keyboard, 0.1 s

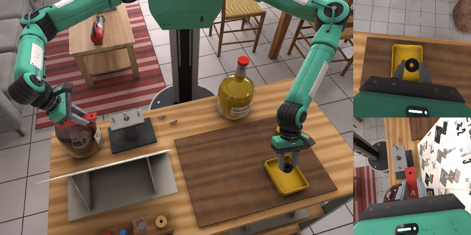R -349 703 521, 46 88 13, 29 0 -96, 26. L 375 877 412, 8 87 -50, -99 0 -15, 37. Base. Camera 975, -3 81 59, 100 4 0

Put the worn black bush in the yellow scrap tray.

R> x25 L> d2 s1 x10
